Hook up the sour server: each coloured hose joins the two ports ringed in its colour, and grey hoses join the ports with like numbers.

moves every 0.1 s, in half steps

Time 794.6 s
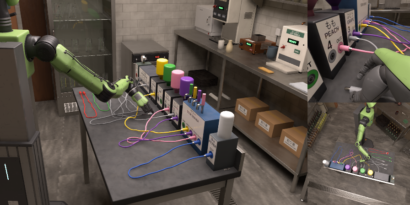C525 R504706655552583521538499408017t515524624i515569625m506543574r490540566e445654601

R500528500503498502500
R500522500
R500516500501500503500
R500510500
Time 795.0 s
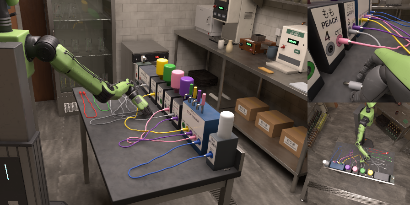C525 R504710655551583522539500408017t515524624i515569625m506543574r490540566e444655601

hold
hold
Rt499504500i499496500
Rt499505500i499495500
Ri500494500
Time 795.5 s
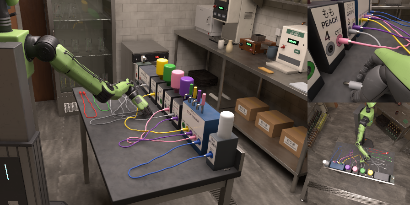C525 R504710655551583522539501408015t515526624i515568626m506543574r490540566e444655602

Rt500505500i501493500
Rt500504500i501493500
Rt499504500i500493500
Rt499505500i500493500
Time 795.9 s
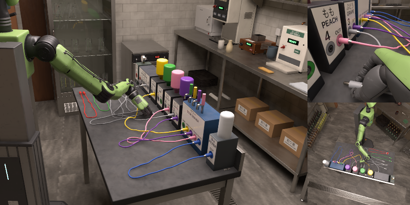C525 R504710655551583522539501408006t516531625i516560626m506544574r490540566e444655602

Rt499503499i500495498
Rt501511496i502489495m500500498r500500498
Rt501518493i503483492m500500497r500500497
R500502500500500500500t501521493i503481493m500500497r500500497
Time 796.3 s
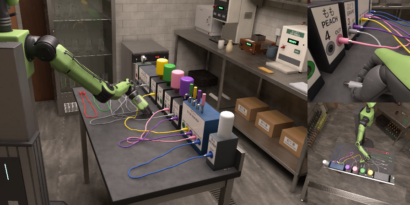C525 R504711655551583522539501408004t516532624i516558625m506544572r490540565e444655602

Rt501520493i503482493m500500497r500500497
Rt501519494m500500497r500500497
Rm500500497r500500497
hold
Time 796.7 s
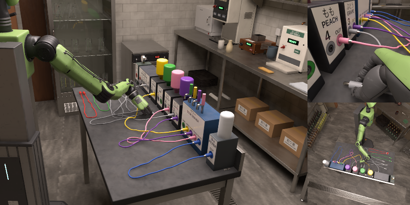C525 R504711655551583522539501408003t516532624i516558625m506544568r490540560e444655602

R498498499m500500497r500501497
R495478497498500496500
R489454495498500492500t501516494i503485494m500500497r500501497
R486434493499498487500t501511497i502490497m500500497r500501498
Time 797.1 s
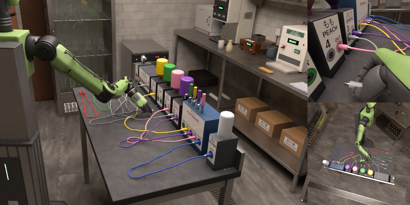C525 R502704655554581522539498408003t515532624i516558625m506544565r490541557e445654600

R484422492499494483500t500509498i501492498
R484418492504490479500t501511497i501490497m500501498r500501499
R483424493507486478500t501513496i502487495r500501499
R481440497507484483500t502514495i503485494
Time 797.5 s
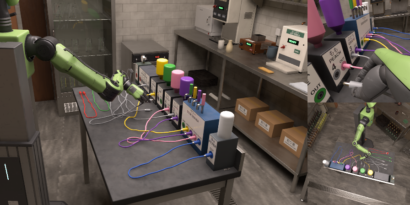C525 R499687653564571529547494412004t515532624i516558626m506545563r490543556e452648591

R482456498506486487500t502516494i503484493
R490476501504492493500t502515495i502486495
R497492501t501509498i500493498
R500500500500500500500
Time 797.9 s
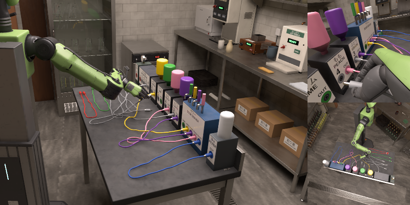C525 R497682654565567534551494414004t515533624i516558626m506545563r490543555e454644588

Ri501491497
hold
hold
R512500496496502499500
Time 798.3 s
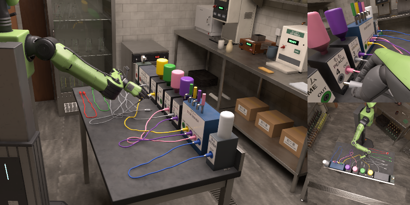C525 R497682653566568534551494414005t515532624i516558626m506545563r490543555e454644588

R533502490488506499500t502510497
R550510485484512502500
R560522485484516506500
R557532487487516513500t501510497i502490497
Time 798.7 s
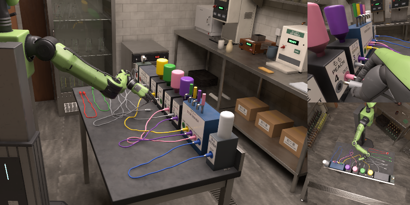C525 R509686650566573520543486411004t516533624i516558626m506545563r490543555e454644591

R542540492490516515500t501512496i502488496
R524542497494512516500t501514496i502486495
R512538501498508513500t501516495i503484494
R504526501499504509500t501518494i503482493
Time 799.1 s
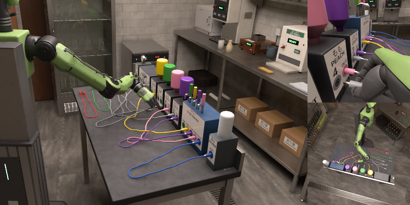C525 R513694649559580512537487408004t516533624i516558626m506545563r490543555e451648599

R502510501t501511497i502488496
Rt501509498i501490497
hold
Rt501510497
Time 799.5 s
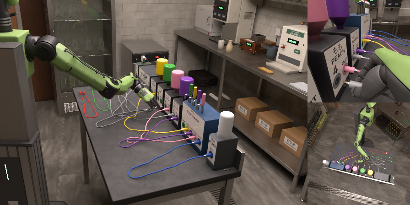C525 R513696649558581512537487408004t516532625i516558626m506545563r490543555e450648600

R506500502
R515500503503500499500
R518500505
R514500504502500501500
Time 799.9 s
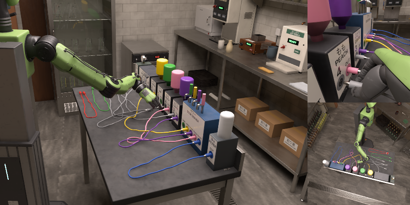C525 R517696649558581513537488408004t516533624i516559626m506545563r490543555e450647601

R513498506502500501500
R511498505502500501500
R508500503502500501500
R503500502
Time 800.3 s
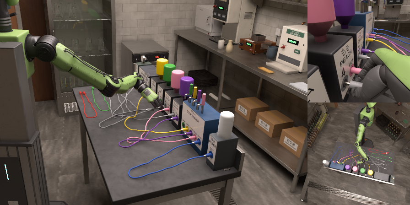C525 R518696650557581514537490408004t515533624i516559626m506545563r490543555e450647603

Ri502489496
Rt502513496i502487495
Rt503515495i503484494
R503500502t503522491i504478490
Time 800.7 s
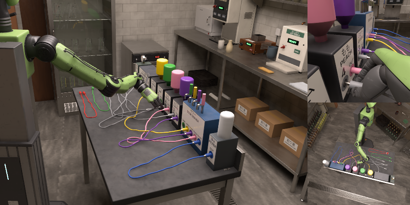C525 R518696650557581514537490408004t515533624i516558626m506545563r490543555e450647603

R505500503503500499500t504526489i505474488
R508500506t504526489i504473487
R510500507503500499500i504472486
R512500508502500501500
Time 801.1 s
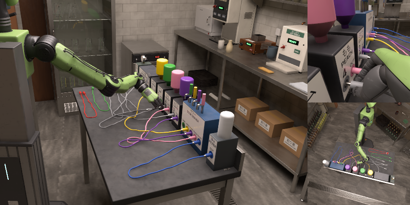C525 R519696651557581515536491407002t513534623i516559626m506545563r490543555e450647603

R513502509502500501500
R513502509504498501500
R515502510t508525490i505472487
R516502508
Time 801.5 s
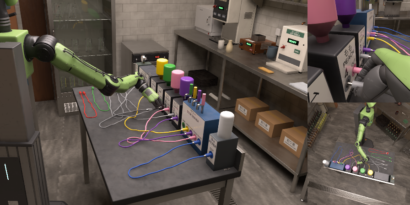C525 R520696651556581515536493407002t511535623i516559626m506545563r490543555e450646604

Rt507524490
hold
hold
R512500508503500499500
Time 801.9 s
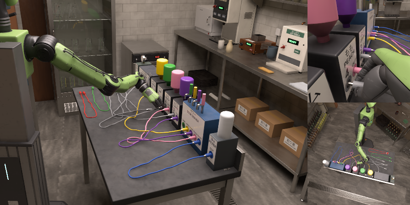C525 R520696651556581516536493407001t510536623i516559626m506545563r490543555e450646605

R513500509504504501500t509528487i506467482
R514500512506506502500t510529486i506466481
Ri507465481
R512500511t510529487
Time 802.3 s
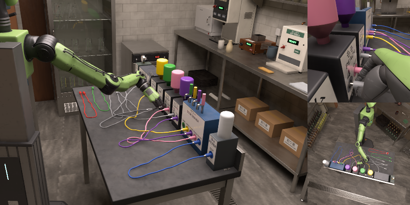C525 R521696652556581515532495406001t509537622i516560626m506545563r490543555e450646607

hold
hold
hold
R504502505t507523491i505473488
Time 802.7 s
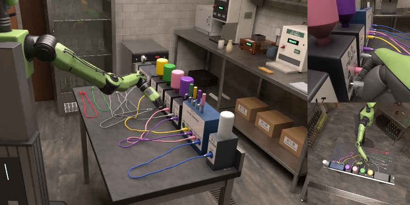C525 R521695652556581515532495406001t509537622i516560626m506545563r490543555e450646607

R499502504500500500500t503508498i502490497
R498502503t500499500i500501500
R496502502498498499500t499498500i499502500
R491500496495492497500t499497500i499502500
